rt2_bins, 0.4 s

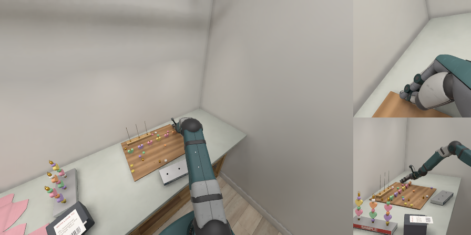R 813 -207 22, 73 38 -57, 34 -92 -17, 0, tips 13 48 122, 24 44 123, 4 54 126. Base. Camera 20 134 717, 74 -35 -57, -43 -90 0

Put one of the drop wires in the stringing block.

0 128 119 136 129 129 126 255 128 125 130 128 131 129 128 128 128 128 128 128
